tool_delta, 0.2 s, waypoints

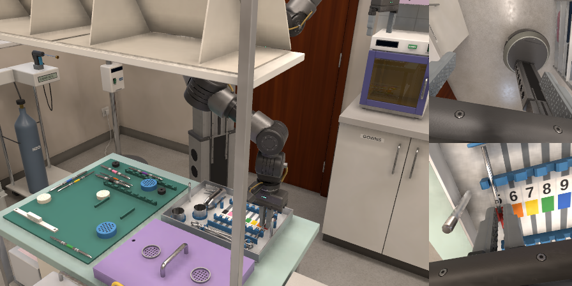R 164 730 966, 0 100 1, -85 0 53, 9. L 631 249 1521, 0 100 0, -83 0 -56, 110. Base. Camera 760, 1 43 90, 100 -1 0

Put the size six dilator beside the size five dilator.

R500501474500500500501 B500500500
